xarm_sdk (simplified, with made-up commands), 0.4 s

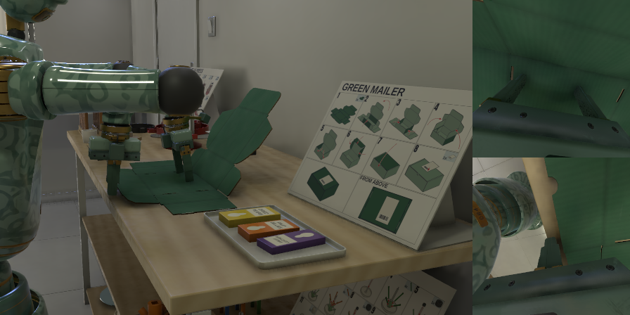R 319 -84 19, -10 0 -99, 99 -2 -10, 0. L 526 38 16, 13 0 -99, -3 -100 0, 96. Base. Camera 150 -1299 332, 36 91 -19, 93 -37 0
right.set_servo_cartesian([318.5, -83.8, 18.6, -174.2, 0.2, 88.8])
right.set_gripper_position(0)
left.set_servo_cartesian([525.8, 37.9, 15.9, 180.0, -7.6, -1.7])
left.set_gripper_position(741)
base.move(0.0, 0.0, 0.0)

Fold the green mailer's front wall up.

right.set_servo_cartesian([327.0, -86.4, 15.7, -174.2, 0.1, 89.0])
left.set_servo_cartesian([525.0, 38.1, 6.4, 179.9, -7.3, -1.9])
base.move(-0.2, -0.1, 0.0)
